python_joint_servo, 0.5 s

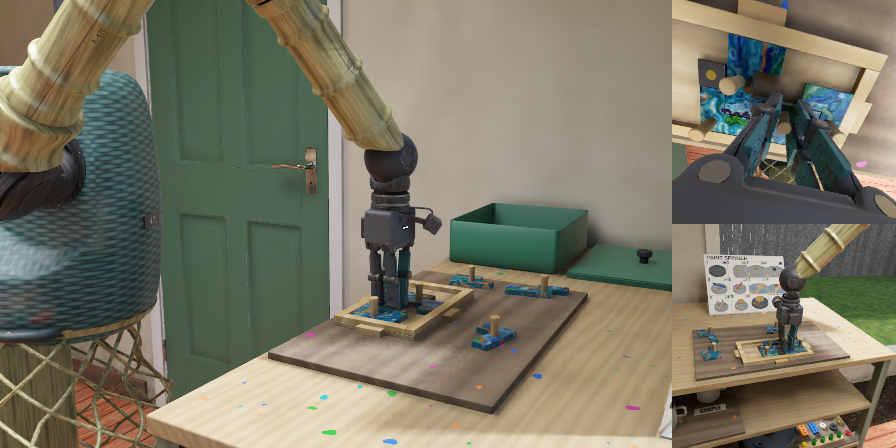R joints 138 13 28 113 -45 -42 75, 669 -81 51, 0 0 -100, -41 -91 0, 17. Torso joints 569. Base. Camera 793 -1139 370, -20 96 -18, 98 20 -1
arm.servo_j([2.411, 0.232, 0.489, 1.968, -0.779, -0.725, 1.306])
arm.gripper.move(0.017)
torso.move(0.569)
base.move(0.000, 0.000, 0.000)

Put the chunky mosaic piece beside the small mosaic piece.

arm.servo_j([2.447, 0.250, 0.513, 1.956, -0.749, -0.781, 1.294])
torso.move(0.570)
